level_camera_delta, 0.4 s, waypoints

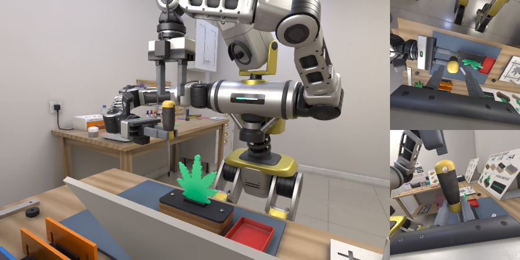R -65 119 577, 86 5 -52, -52 0 -86, 26. L -60 8 575, 0 100 0, 86 0 -51, 50. Base. Camera 314, 1 18 98, 100 -3 0

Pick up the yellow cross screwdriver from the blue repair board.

R500500500500500500474 L500567499 B500500500
